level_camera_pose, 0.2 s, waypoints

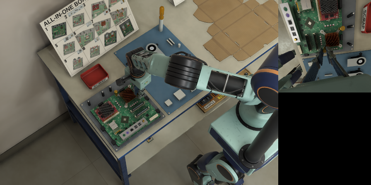R -27 1448 761, 0 100 0, -70 0 72, 14. Base. Camera 1521, -2 88 47, 100 2 0
R493862440500600500430500572014 B500500500

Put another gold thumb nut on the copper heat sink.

R493862441500600502510498599000
